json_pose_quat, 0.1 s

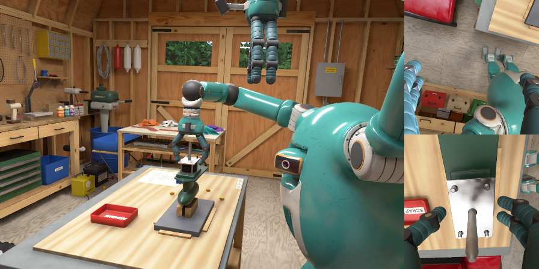R 452 -122 227, 1 0 -100, -98 20 -1, 68, tips 0 -43 145, 12 42 147, -12 42 147. L 305 316 504, 0 0 -100, 0 -100 0, 126, tips 0 75 145, 12 -74 147, -12 -74 147. Base. Camera 384 862 485, 3 -98 -17, -100 -4 5
{"right": {"position": [0.452, -0.122, 0.227], "rotation": [0.004, -0.633, 0.774, 0.000], "gripper": 0.068, "thumb": [0.000, -0.043, 0.145], "index": [0.012, 0.042, 0.147], "middle": [-0.012, 0.042, 0.147]}, "left": {"position": [0.305, 0.316, 0.504], "rotation": [0.000, -1.000, -0.001, -0.001], "gripper": 0.126, "thumb": [0.000, 0.075, 0.145], "index": [0.012, -0.074, 0.147], "middle": [-0.012, -0.074, 0.147]}, "base": [0.000, 0.000, 0.000]}

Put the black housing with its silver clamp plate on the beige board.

{"right": {"position": [0.452, -0.123, 0.217], "rotation": [0.005, -0.633, 0.774, 0.000], "gripper": 0.069, "thumb": [0.000, -0.044, 0.145], "index": [0.012, 0.042, 0.146]}}
